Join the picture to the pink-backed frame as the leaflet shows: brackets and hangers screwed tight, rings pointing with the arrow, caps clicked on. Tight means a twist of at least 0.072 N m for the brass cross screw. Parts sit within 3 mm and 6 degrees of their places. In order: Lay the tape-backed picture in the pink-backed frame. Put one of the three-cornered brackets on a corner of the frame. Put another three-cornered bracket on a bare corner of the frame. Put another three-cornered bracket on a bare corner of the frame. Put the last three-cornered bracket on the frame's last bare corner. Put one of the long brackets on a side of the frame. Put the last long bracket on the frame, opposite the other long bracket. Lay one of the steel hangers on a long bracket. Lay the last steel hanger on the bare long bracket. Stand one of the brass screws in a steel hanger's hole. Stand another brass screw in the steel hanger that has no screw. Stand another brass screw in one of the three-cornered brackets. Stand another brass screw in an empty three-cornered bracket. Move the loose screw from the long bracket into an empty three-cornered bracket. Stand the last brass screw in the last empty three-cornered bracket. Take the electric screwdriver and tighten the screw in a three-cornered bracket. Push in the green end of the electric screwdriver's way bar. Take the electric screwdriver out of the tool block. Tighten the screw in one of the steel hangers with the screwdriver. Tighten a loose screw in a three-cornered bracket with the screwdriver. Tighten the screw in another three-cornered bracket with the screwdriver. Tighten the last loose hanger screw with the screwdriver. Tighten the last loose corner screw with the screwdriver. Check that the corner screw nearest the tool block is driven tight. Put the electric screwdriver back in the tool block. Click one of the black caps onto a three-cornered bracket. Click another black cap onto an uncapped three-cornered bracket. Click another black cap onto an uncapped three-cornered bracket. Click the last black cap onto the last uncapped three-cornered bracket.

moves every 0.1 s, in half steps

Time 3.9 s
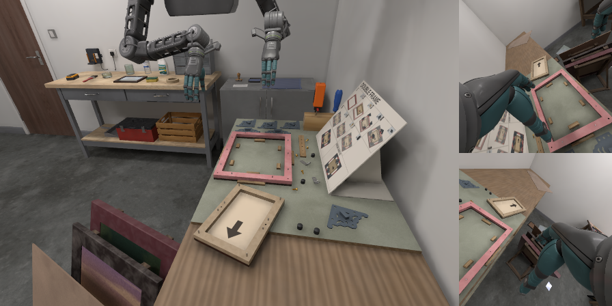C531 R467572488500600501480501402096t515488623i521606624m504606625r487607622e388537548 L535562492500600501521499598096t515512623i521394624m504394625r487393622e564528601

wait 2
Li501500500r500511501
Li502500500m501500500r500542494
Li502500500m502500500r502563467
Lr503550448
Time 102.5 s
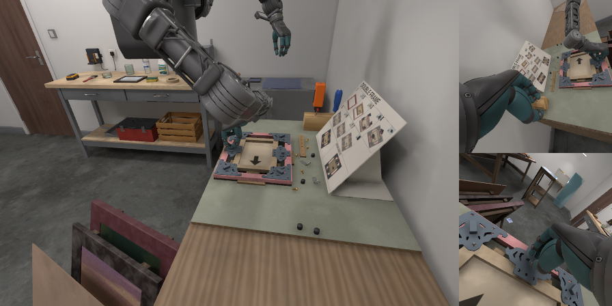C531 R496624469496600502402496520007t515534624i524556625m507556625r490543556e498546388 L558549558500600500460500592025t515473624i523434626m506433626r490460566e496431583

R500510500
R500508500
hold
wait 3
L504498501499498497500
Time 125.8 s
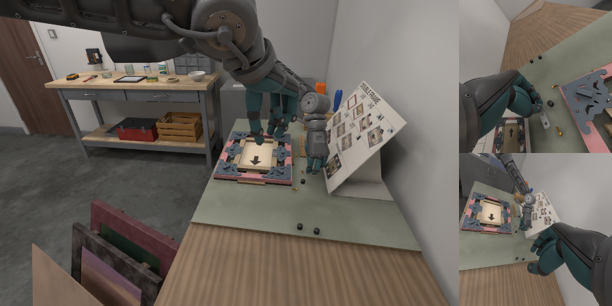C531 R515550347499600501573500568025t515527625i524567626m506567625r490540566e413483325 L562621418500600505505495600000t515460624i524450625m506449625r490459558e528543513

L416466556499506502500t502489497i499506498m500504498e506498605
L409476559499508502500r500499498
L408482561501508503500i498506498
L406488560501508503500r500499499
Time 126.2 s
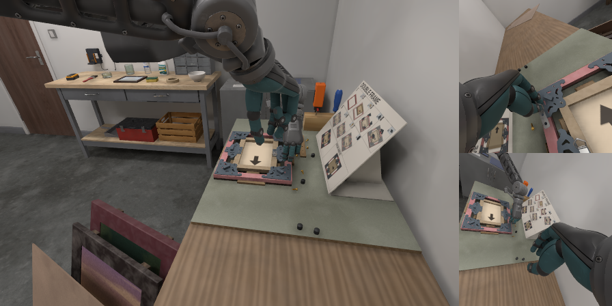C531 R515550347499600501573500568025t515527625i524567626m506567625r490540566e413483325 L543616431500600505510495599000t515460624i524450626m506448625r490457556e528543534

L408492561502506501500
L410494562500506500500
L408498561499508502500
L407502562499508502500
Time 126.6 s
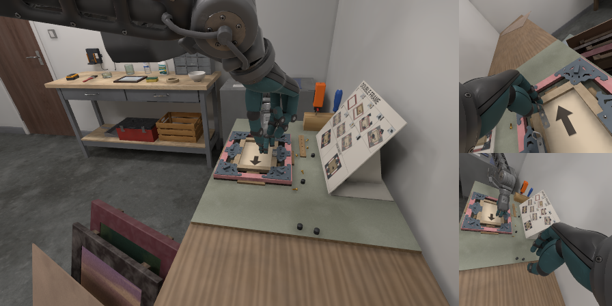C531 R515550347499600501573500568025t515527625i524567626m506567625r490540566e413483325 L524615444500600504515496599000t515460624i524450626m506448625r490457556e522544550

L409504559502508501500
L412510559502506501500e470496555
L420518554502506501500
L439524543
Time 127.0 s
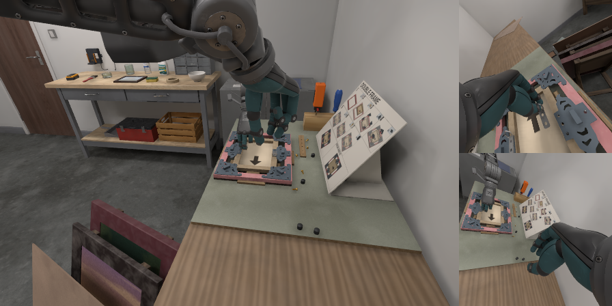C531 R515550347499600501573500568025t515527625i524567626m506567625r490540566e413483325 L507617456500600505519495598000t515460624i524450626m506448625r490457556e515543562

L458524527
L479514513500502500500
hold
hold
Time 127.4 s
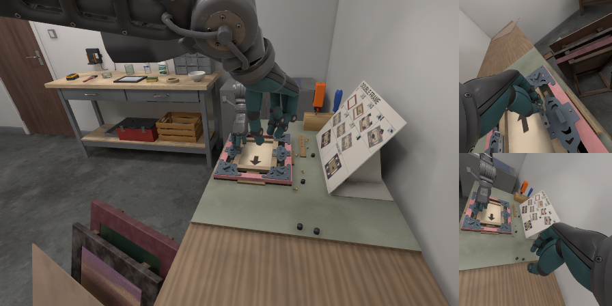C531 R515550347499600501573500568025t515527625i524567626m506567625r490540566e413483325 L503619458501600505520495598000t515460624i524450626m506448625r490457556e512544565

hold
L500502500
hold
Lt503489496i498507497
hold
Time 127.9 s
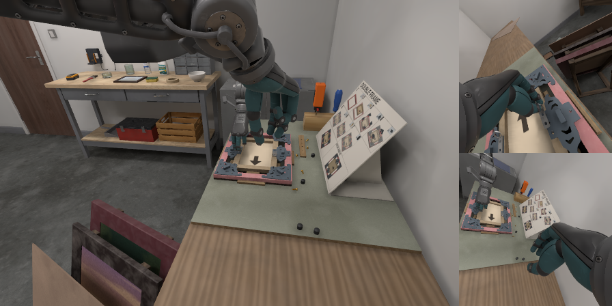C531 R515550347499600501573500568025t515527625i524567626m506567625r490540566e413483325 L503620458500600505520495598000t515460624i524450626m506448625r490457556e512544565

hold
L498502499499500502500
L499504497501500503500
L499508497502500504500
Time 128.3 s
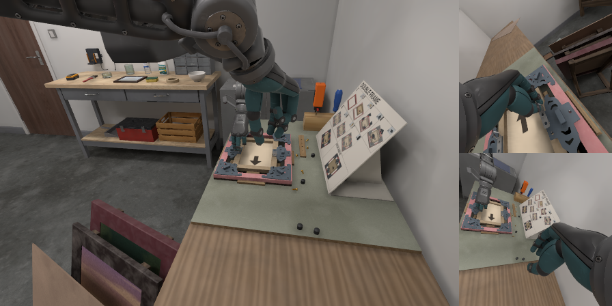C531 R515550347499600501573500568025t515527625i524567626m506567625r490540566e413483325 L503620458499600505520495598000t515460624i524450625m506448625r490457556e512544564

L501508498502500504500
L498508499502500504500
L498510499
L501510498
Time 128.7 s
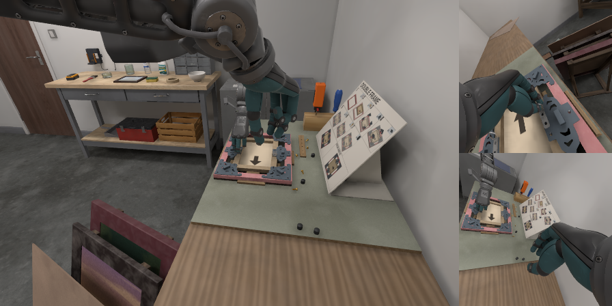C531 R515550347499600501573500568025t515527625i524567626m506567625r490540566e413483325 L502622458497600507520494598000t515460624i524450625m506448625r490457556e513545563

L500510500502500501500
L500508500
L500506500
L500504500
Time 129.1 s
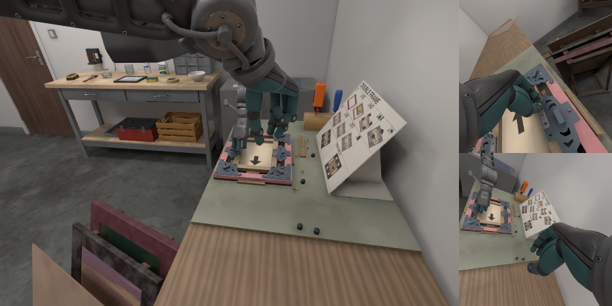C531 R515550347499600501573500568025t515527625i524567626m506567625r490540566e413483325 L503623458497600508520493598000t515460624i524449626m506448625r490457556e513545562

Lt503493498i498506498m500503499
Lt503491497
Lt503490497i497507497m499505498
Lt502494498i498505498m499503498
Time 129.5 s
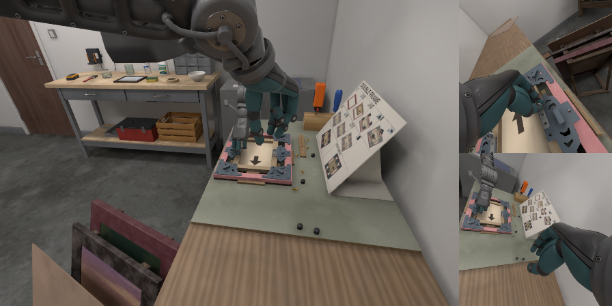C531 R515550347499600501573500568025t515527625i524567626m506567625r490540566e413483325 L503624458497600508520493598000t515460624i524449626m507448626r490457556e513545562

Lt501498499i500502499m500501499
Lt500501500i501499500m501499500
Lt500503500i500497500m501496500
Lt500505500i500495500m500495500
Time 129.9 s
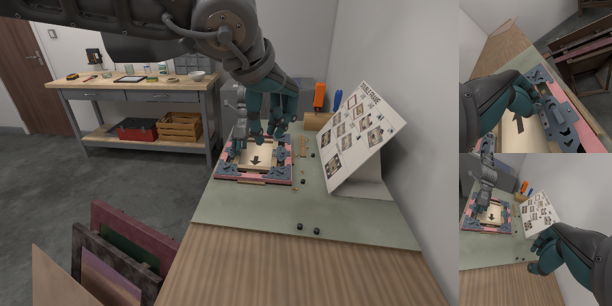C531 R515550347499600501573500568025t515527625i524567626m506567625r490540566e413483325 L503624458497600508520493598000t515461624i524448626m507446625r490457556e513545562

Lt500513500i500485501m500488500r500502504
Lt500509500i500488500m499491500r500501505
L500500500t500505500i500493499r500501505
Lr500501506
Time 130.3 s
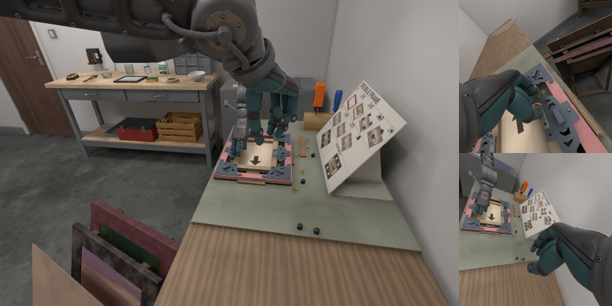C531 R515550347499600501573500568025t515527625i524567626m506567625r490540566e413483325 L502624458497600508520493598021t515472624i524435626m506436625r490458560e513545562

Lr500501505
Lr500501504
hold
hold
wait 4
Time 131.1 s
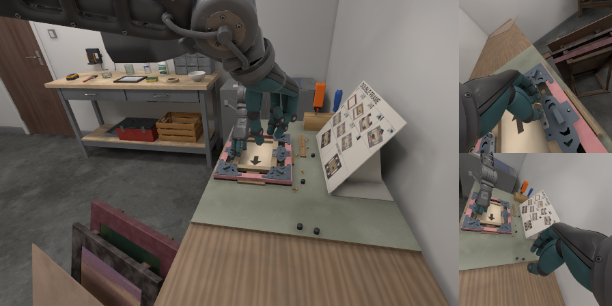C531 R515550347499600501573500568025t515527625i524567626m506567625r490540566e413483325 L502624458497600507520493598021t515472624i524435625m506435625r490460566e513545562

L500492500
L500480500
L500466500
L500456500
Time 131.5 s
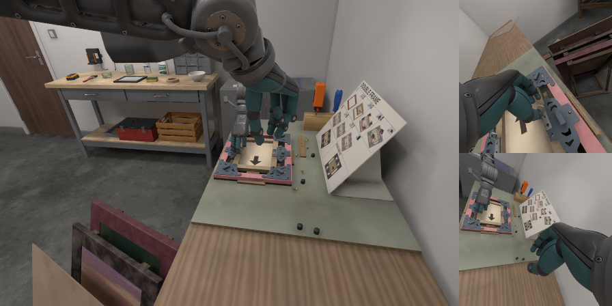C531 R515550347499600501573500568025t515527625i524567626m506567625r490540566e413483325 L502619458497600507521493598021t515471624i524435625m506435625r490460566e513544563

L502452501
L502454501
L500472500
L498490499
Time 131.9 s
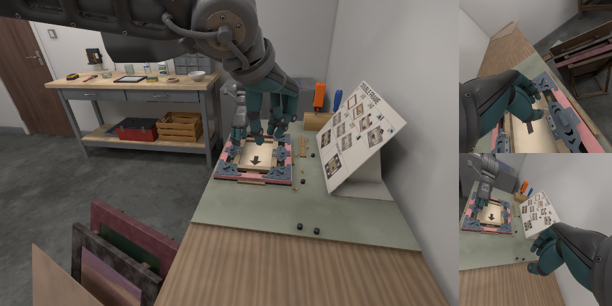C531 R515550347499600501573500568025t515527625i524567626m506567625r490540566e413483325 L502611458497600508521493598021t515471624i524435625m506435625r490460566e515542565

hold
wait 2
Lt500504501i499494502m500503498
Lt500516502i498480503m499515486
Lt500529501i496469501m499521468
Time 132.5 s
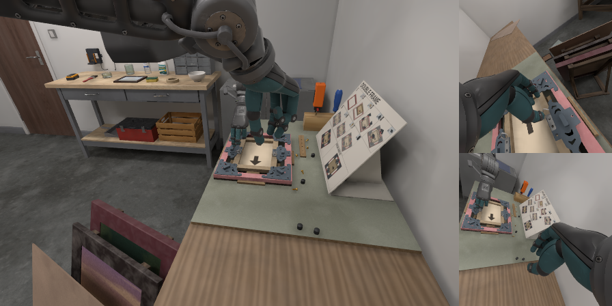C531 R515550347499600501573500568025t515527625i524567626m506567625r490540566e413483325 L502611458497600508521493598032t515481626i523421628m505446616r490460566e515542565

Lt501533499i494470498m500516457
Lt500526497i494479496m501506469
Lt500514497i495490497
Lm501500495
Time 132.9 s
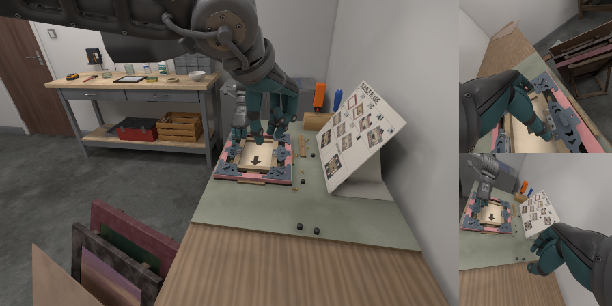C531 R515550347499600501573500568025t515527625i524567626m506567625r490540566e413483325 L502611458497600507521493598070t515512623i516395624m506457578r490460566e515542565

Lm500499496
B500500499
B500500492
B500500480
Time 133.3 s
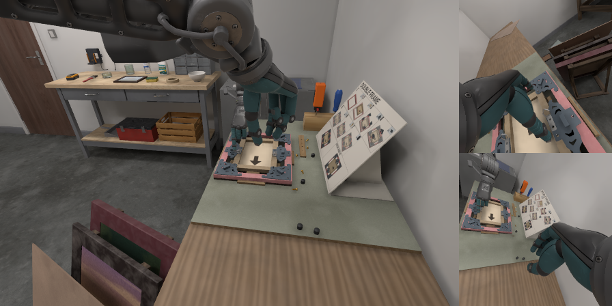C531 R514550346499600501574500567025t515527625i524567626m506567625r490540566e412483325 L502611457497600508522493597072t515512623i515395624m506456575r490460566e515542564

B500500464
B500501450
B500501439
B500500431
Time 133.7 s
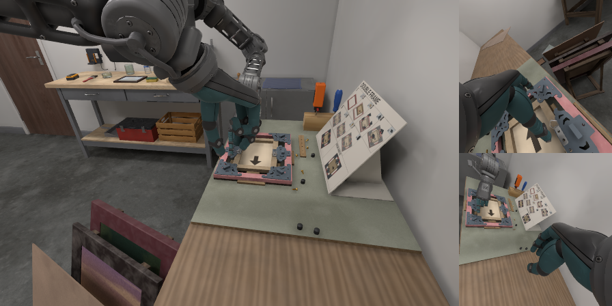C531 R495550337500600501583500556025t515527625i524567626m506567625r490540566e394483331 L501611448498600508536493593072t515512623i515395624m506456575r490460566e528542554

B500500426
B500500424
B500500425
B500500430
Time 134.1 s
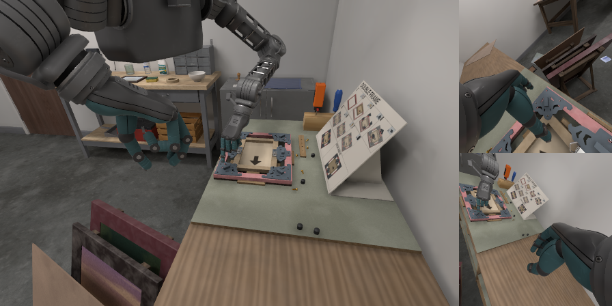C531 R466550329500600501593500536025t515527625i524567626m506567625r490540566e366483345 L496611436500600508555493583072t515512623i515395624m506456575r490460566e545542533

B500500438
B499500449
B499500462
B500501477
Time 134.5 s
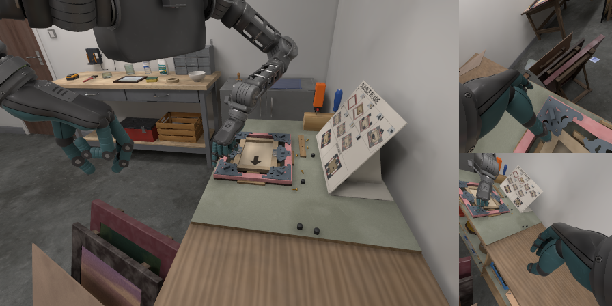C531 R447550327500600501597500523025t515527625i524567626m506567625r490540566e348483358 L491612429501600508566493575072t515512623i515395624m506456575r490460566e554542517

hold
hold
hold
hold
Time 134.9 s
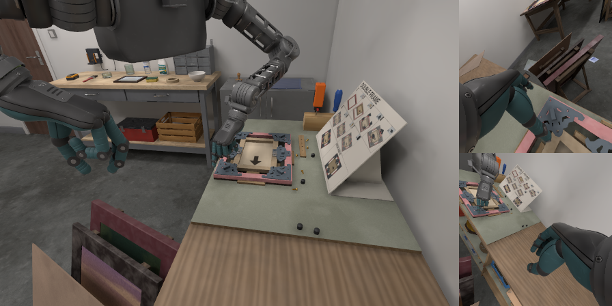C531 R447550327500600501597500523025t515527625i524567626m506567625r490540566e347483359 L491611429501600508567493574072t515512623i515395624m506456575r490460566e555542516

hold
hold
L526496491501496503500t500496501i500502501
L555492479503490507500t500484501i500511502
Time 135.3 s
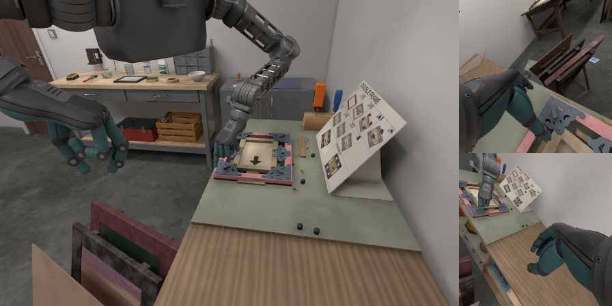C531 R447550327500600501597500523025t515527625i524567626m506567625r490540566e347483359 L494611428499600509565494575069t515510624i515396624m506456575r490460566e556541516

L586494469506482509500t500484499i500511501
L598502465508478513500t500487496i500513497
L606512461508476517500t500490490i500511491
L608518462508474517500t501489485i501514483
